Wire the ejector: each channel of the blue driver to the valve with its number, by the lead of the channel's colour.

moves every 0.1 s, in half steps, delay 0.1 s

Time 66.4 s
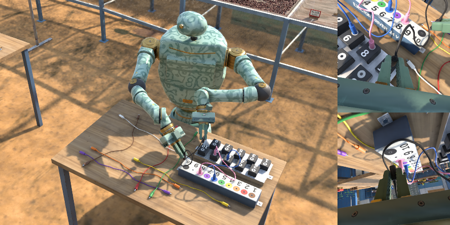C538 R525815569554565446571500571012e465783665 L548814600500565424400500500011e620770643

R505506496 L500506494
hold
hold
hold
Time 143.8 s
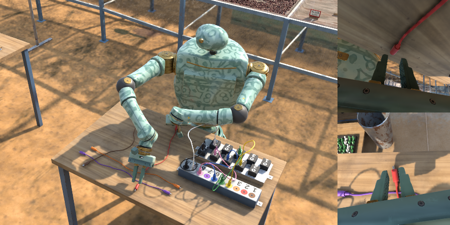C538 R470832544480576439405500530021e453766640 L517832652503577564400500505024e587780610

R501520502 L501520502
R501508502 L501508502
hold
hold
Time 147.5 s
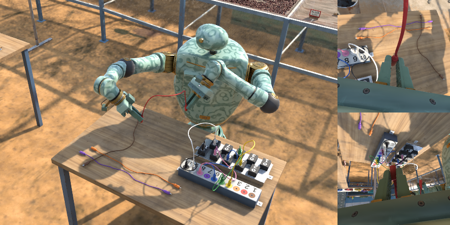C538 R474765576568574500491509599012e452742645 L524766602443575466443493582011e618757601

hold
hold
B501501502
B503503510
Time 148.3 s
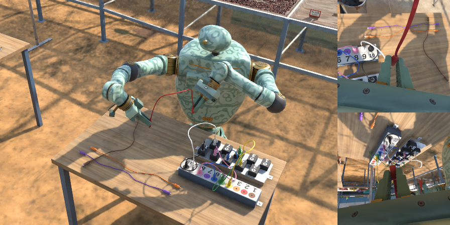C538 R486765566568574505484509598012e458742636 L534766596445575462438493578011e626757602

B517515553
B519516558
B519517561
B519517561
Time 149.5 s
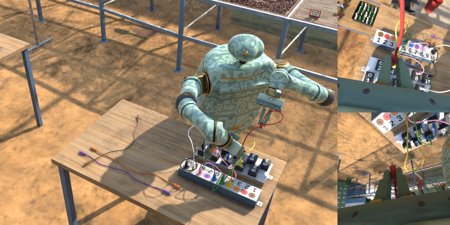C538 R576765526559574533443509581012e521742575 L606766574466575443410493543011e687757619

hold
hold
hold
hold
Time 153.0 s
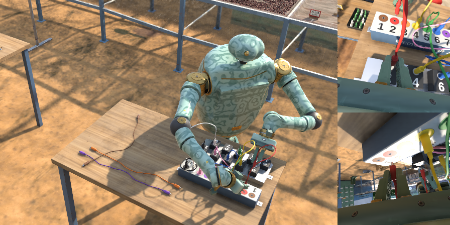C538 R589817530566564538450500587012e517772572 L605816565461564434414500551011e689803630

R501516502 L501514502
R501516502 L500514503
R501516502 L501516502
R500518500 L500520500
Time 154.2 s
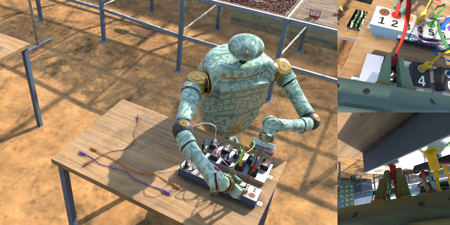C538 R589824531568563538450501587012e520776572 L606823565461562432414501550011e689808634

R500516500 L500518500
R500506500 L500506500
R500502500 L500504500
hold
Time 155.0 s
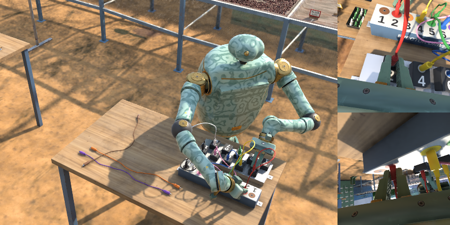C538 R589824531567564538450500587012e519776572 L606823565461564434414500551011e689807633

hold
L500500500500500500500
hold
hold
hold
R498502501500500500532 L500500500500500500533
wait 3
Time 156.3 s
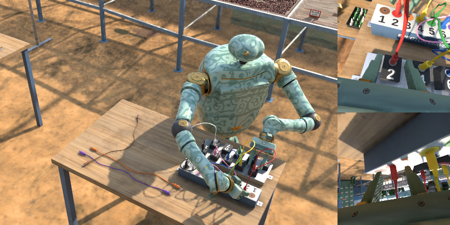C538 R587823530567564538450500587044e519775573 L606822565461564434414500550044e689807634

R459464477500500503500 L517468527503500497500
R461464475496502508500 L526456525506502492500
R471474480491502518500 L537442516513506487500
R484486487488504529500 L549426503522510476500
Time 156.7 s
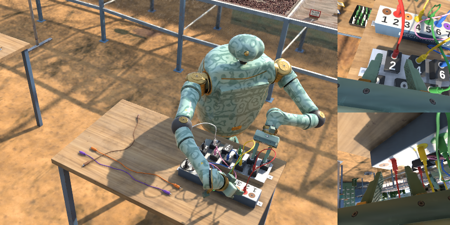C538 R579816525564568536451500587044e519771572 L611814571463568436414502552044e694802634

R495496491484504537500 L561414496530514467500
R498504494482504544500 L569406492532516463500
R498506494480506545500 L573402491532516463500
R496504493479506544500 L575398492533514465500
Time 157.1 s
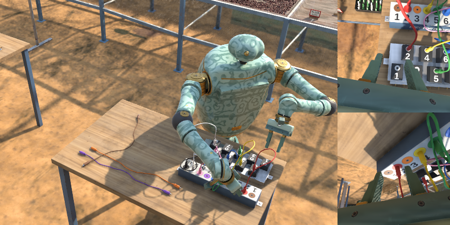C538 R578816523542587525455496589044e519763572 L625796569476586455422510562044e698777626

R495500494482504541500 L570400493531514466500
R493496495484504537500 L569402495530514467500
R492494496486504533500 L561414496524512472500
R495494497489502525500 L544434497517508480500
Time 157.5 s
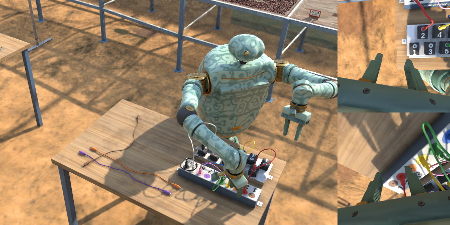C538 R577816521515598512459495591044e523756571 L640775568495597478432513572044e694750625

R497496500493502514500 L527460498510504487500
L512482498
R497498500
L498498501500500500500
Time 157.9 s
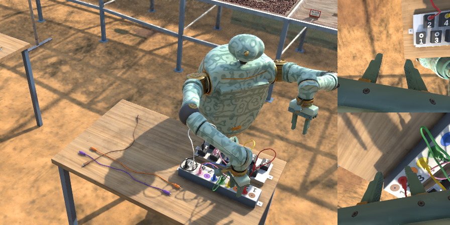C538 R576815521506600508461496592044e526753571 L645768567502599484435514575044e690739625

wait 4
R501500502
R503500503
hold
hold
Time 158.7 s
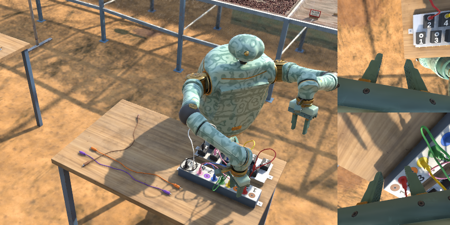C538 R576815521507599508461495592044e526753571 L645768567502599484435514575044e690739625

hold
B499499496
B499496487
B498493477
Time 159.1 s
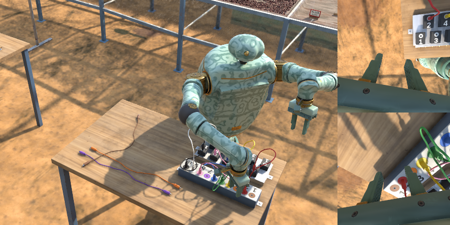C538 R575815521506599508462495592044e525753572 L644768567502599484436514576044e690739625

R494500500500500500500 B496489466
B494486456
B493484448
B493482441
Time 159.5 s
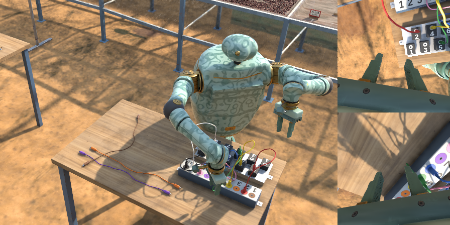C538 R550815524507600507472495596044e509753578 L623768561500599484445514582044e678739615

R501498502 B492480434
B491478429
B490477425
B490476422
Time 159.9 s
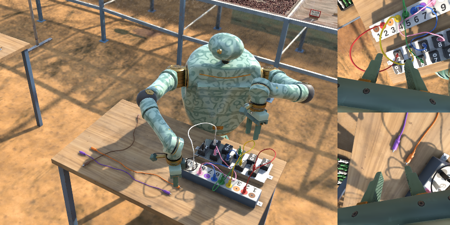C538 R506815535508599505493495600044e479753597 L586768557497599484463514592044e652739599

B490476421
B490476422
B490477424
L503498503 B490478427
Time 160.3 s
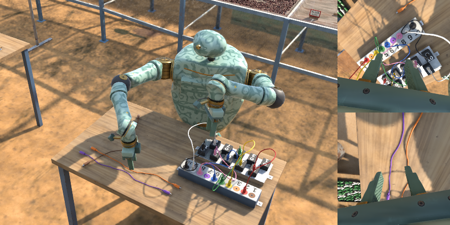C538 R460815560510599503517495598044e449753626 L543768563493599485486514598044e617739588

B491479433
B493481439
B494484446
B494486455
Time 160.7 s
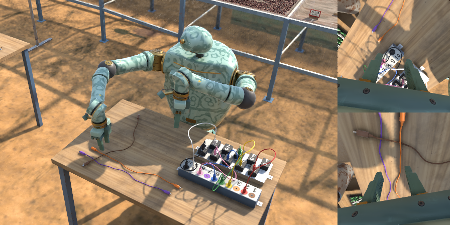C538 R427815589510599501536495593044e428753657 L509768575491599487506514599044e585739585

B495489464
B497492475
B499495485
hold
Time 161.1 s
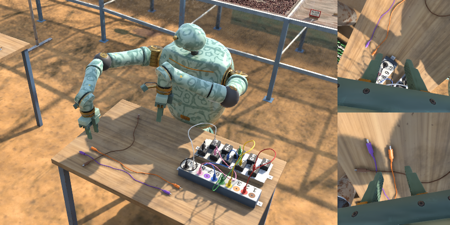C538 R413815606510599500545496589044e420753676 L493768584489599488516514598044e568739586

hold
hold
hold
hold
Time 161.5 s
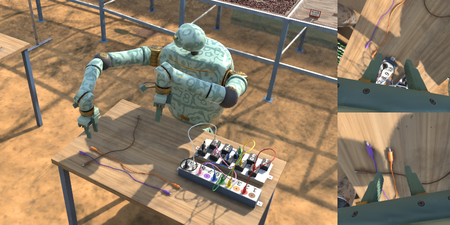C538 R413815606510600500545495589044e419753677 L493768584489599488516514598044e566739586

hold
hold
R500504500502500506500 L508514494499502496500
R498510501505502512500 L514534483498504488500
R497516503510502518500 L523560468498506478500
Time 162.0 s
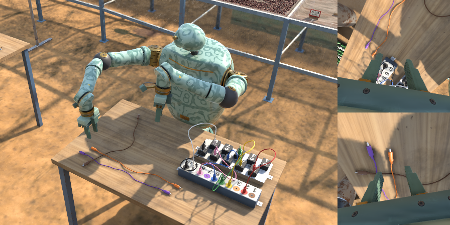C538 R413815606508600501545496589044e420753677 L493769583490599488517514598044e566740586

R496522501512502524500 L532582457495508473500
R494526502514504530500 L539594449494510468500
R494524502516504531500 L540598445493512464500
R494520502515502534500 L539596441494512461500
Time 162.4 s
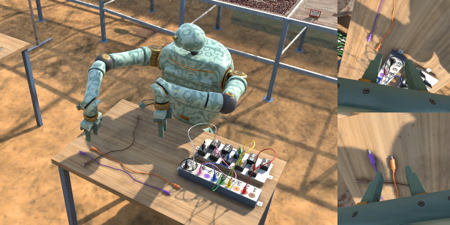C538 R412821607491599510548496587044e423753672 L499786574509598485525513596044e565747584

R494518502517502536500 L539596441494512461500
R496514501517504536500 L540594438494512461500
R498512501515504534500 L538592437492514462500
R500510503517504533500 L534586438493514464500e462558514
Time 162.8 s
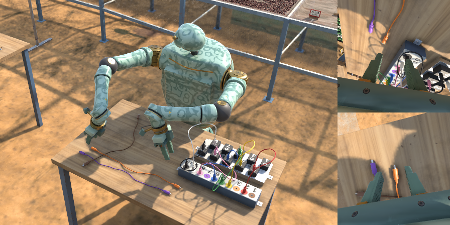C538 R410825607467592522551498586044e430753664 L508807560535591479537507593044e560759584

R501506502516504531500 L529576442493512467500e456552519
R503504500512502524500e531518472 L522556455494508474500
R501502502508500516500 L514536473496506483500
L505518488
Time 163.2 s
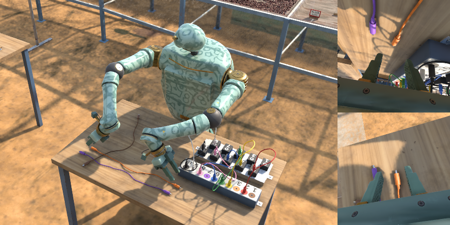C538 R410827607449579533554500584044e438756656 L514824548554579472545501589044e552771588

hold
hold
hold
L500498500
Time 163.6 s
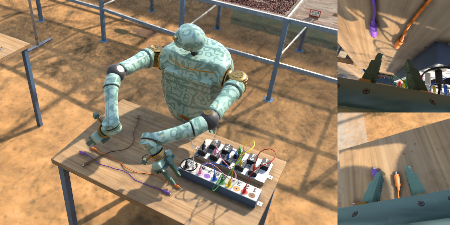C538 R410827607446577534554500584044e439756655 L515827546557577470547500588044e550773589

R501498502
R504504499500502500478 L503506503499500498480
R509518495500504500500 L504520505499498498500
R512532495500504500500 L505536506500496500500
R512544495498504501500 L507546505500496500500
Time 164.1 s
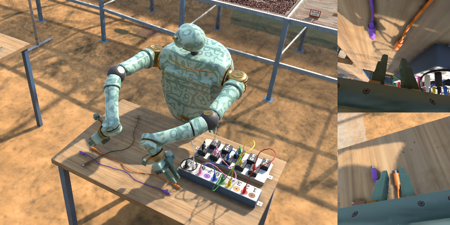C538 R411829606447577535555500584022e440758654 L515829547557576470546500589024e550774589

R507542496 L507544505500496500500
R504530499500502500500 L503530503
R503514500 L501514502
hold
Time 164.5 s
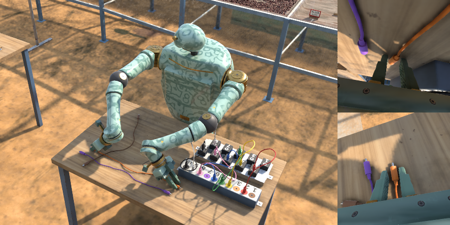C538 R413837605447577537557500582022e443765652 L516838547558576472544500590024e549780590

R500500500
hold
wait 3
R499498498
hold
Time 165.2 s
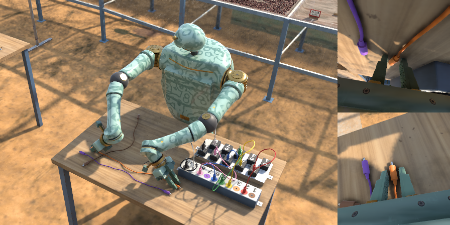C538 R413838606447577536557500582022e443766651 L516838547558576472544500590024e549780591

hold
hold
R500500500500500500478 L501506502500500500476
hold
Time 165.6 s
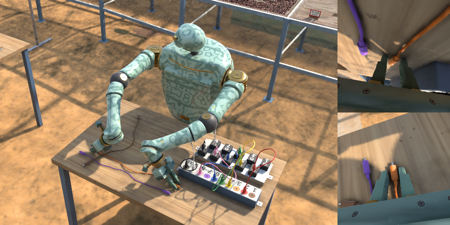C538 R413838605447577536557500582022e443766651 L516838547558576472544500590022e549780591

L500506500
hold
hold
R500502500
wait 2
R502496499 L500500500
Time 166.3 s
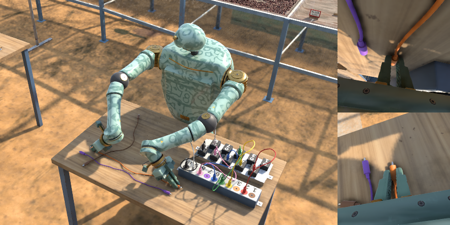C538 R413838606447577536557500582012e443766651 L516838547559576472544500590011e548780591

R502486499 L498490501
R502466499499500498500 L495470507500500503500
R504442502499500496500 L490444516501498507500
R504424505495498488500 L485424528503496513500
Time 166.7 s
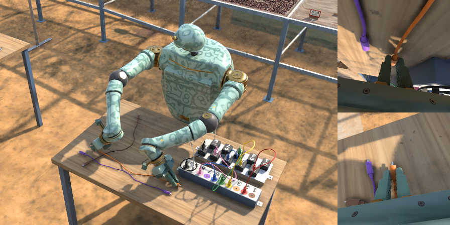C538 R413833605448577536557500582012e443763652 L515834548557577472544500590011e549778590

R498414510490496479500 L479412546505494522500
R491410518486496470500 L473410564509492532500
R488412523485494463500 L466412578509490539500
R489420525482492457500 L459422589512490545500
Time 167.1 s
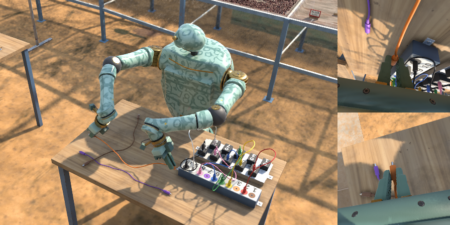C538 R412814608461588527554497584012e434749661 L510815559542588477540505592011e557764585

R489432527479492453500 L452434598514488551500
R490438529477492451500 L445440603517488554500
R492440530478492448500 L442440606515488555500
R493438532478490448500 L441436604513486557500
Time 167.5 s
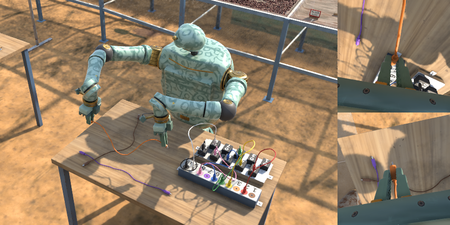C538 R410799613494599510546494588012e422742678 L499801581508599488529510595011e566754582

R493430532476490450500 L440430603515488558500
R494424534478492448500 L442426598515488555500e510508497
R493418535479492450500 L445420596515488555500
R491416533479492453500 L448416591514490554500
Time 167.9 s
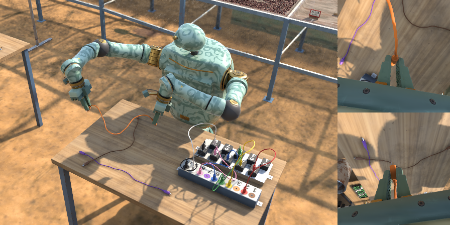C538 R408783621532594493537494593012e416741690 L487785602468595496515509598011e570754581

R491416533480492454500 L453414584512490552500
R492428530484492462500 L463424571510492544500
R495448522488494473500 L476444549507494530500
R497470513494496487500 L486468527504496517500
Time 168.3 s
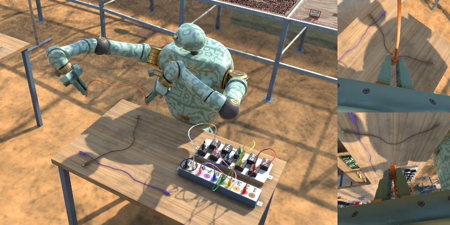C538 R406767627560578483530497595012e416740693 L478769619438579500506505600011e569752582

R500488503 L496486511
R501496502500500500500 L500496503
R501500502
hold
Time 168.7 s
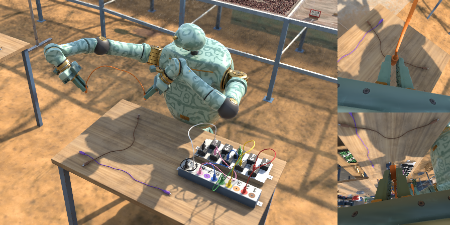C538 R406764628563576482529498596012e416739692 L477766621434575500504504600011e568751582

hold
hold
hold
R501500502
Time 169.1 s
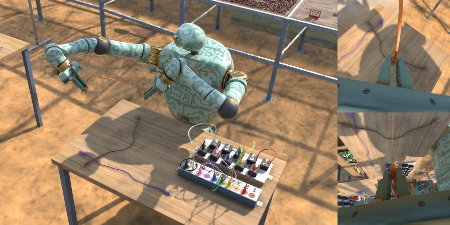C538 R406764628563576482529498596012e416739692 L477766621434575500504504600011e568751582

hold
R501500502
hold
hold
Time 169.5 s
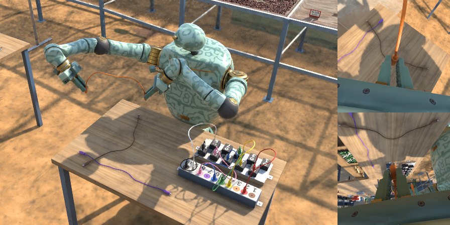C538 R406764628563576482529498596012e416739693 L477766621434575500504504600011e568751582

hold
hold
B500501505
B501503513
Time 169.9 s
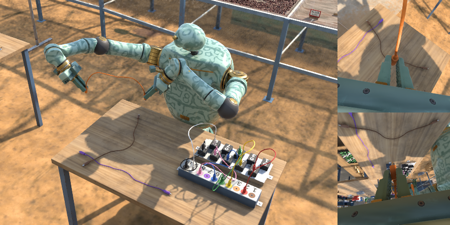C538 R406764628563576482529498596012e416739693 L477766621434575500504504600011e568751582

R503498500 B502504522
L504500499501500502500 B502506532
B503508540
L503498500 B504510548
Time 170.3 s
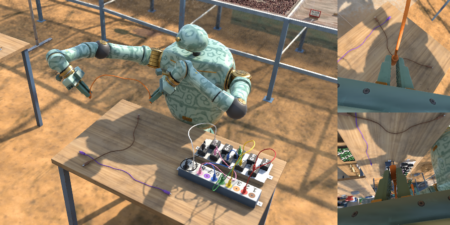C538 R414765615564576487522498598012e418739683 L486766614434575495496503600011e577752582

B504511555
B504512562
B504514568
B504515572
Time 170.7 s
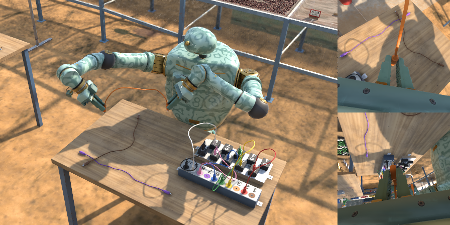C538 R436764589565576499504498600012e428739657 L506766600436575484479503598011e601752584

B505515576
B505516579
B505516580
B505516580
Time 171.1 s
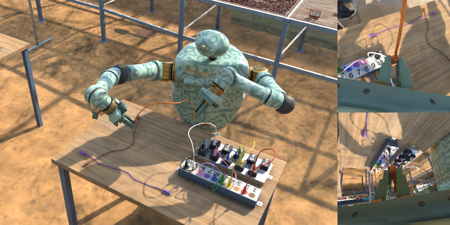C538 R472765560564576514481498598012e447739626 L538766587442575469457503590011e633752594

B505516579
B505516578
B505515575
B505514571
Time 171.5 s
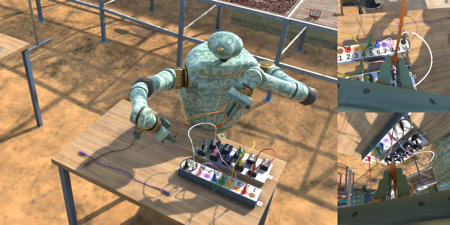C538 R515764541558576529458498591012e475739598 L573766583451575456436503577011e663752613

B504513566
B504512560
B504511553
B503510546
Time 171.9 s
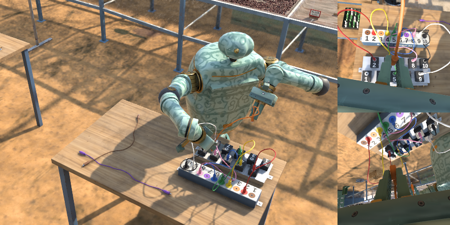C538 R552764533552576540441498581012e503739581 L600766586460575447423503563011e684752633

B502508538
B502505528
B502503519
R497500500502500499500 B501502511
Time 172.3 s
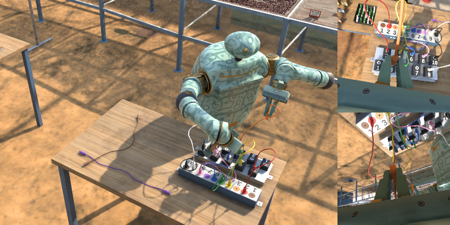C538 R572764532547576545433498574012e521739574 L615766589466575443416503555011e694752647

R498500501
hold
hold
hold
